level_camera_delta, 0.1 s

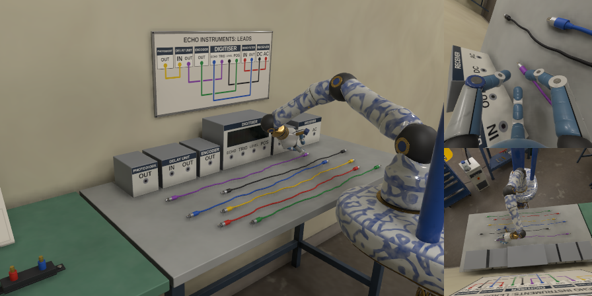R 355 525 1557, 63 57 53, -43 82 -37, 30, tips 0 -23 146, 20 11 147, -20 11 147. Base. Camera 1435, 1 33 95, 100 -2 0

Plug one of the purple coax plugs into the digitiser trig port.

R504503503500500500501t500500500i501500500m500500500 B500500500
